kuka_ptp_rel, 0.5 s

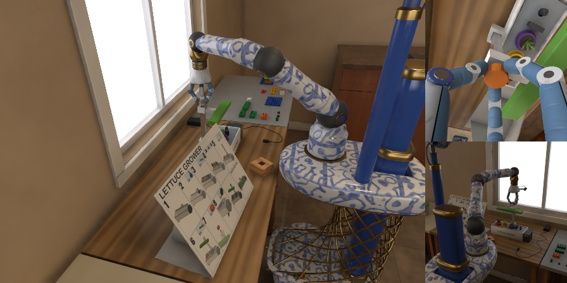R joints -36 48 -74 73 45 89 156, 582 -22 259, 0 -2 -100, -99 12 -1, 27, tips 0 -20 147, 19 8 147, -21 10 146. Torso joints 510. Base. Camera 168 1067 757, 28 -81 -52, -95 -30 -4

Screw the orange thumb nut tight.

PTP_REL {A1 3.74, A2 -5.31, A3 10.76, A4 -0.73, A5 -8.20, A6 -3.43, A7 -50.01}
GRIP(37.7)
SET_thumb({thumb_x 0.0, thumb_y -10.8, thumb_z 0.7})
SET_index({index_x 4.6, index_y 4.2, index_z 0.5})
SET_middle({middle_x -2.9, middle_y 3.0, middle_z 0.2})
